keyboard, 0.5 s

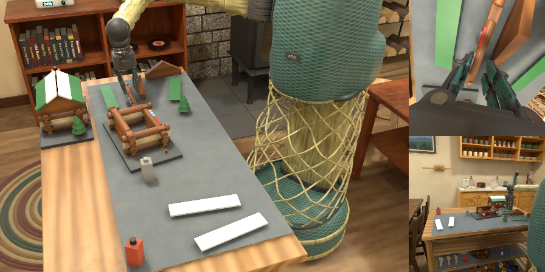R -297 768 1440, 7 100 2, 93 -7 35, 33. Base. Camera 851, 0 57 82, 100 1 0

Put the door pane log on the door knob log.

> f7 w2 e2
